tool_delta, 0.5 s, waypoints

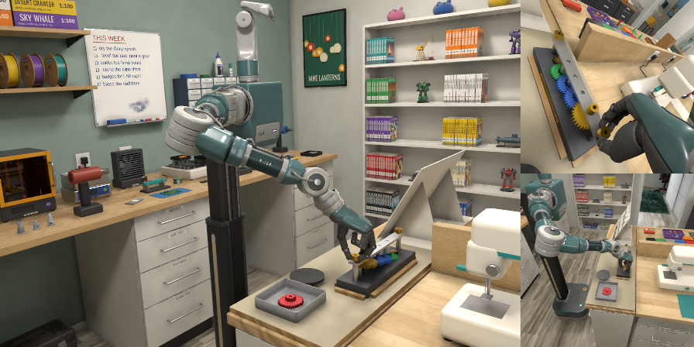R 219 436 1040, -1 100 0, 99 1 -11, 13, tips 14 31 124, 24 59 125, 6 59 125, -10 43 56, -22 42 51. Base. Camera 550, -1 20 98, 100 5 0

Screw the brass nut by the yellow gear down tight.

R499500501500500588487t504520493i498491497m500493497r500500500l501499500
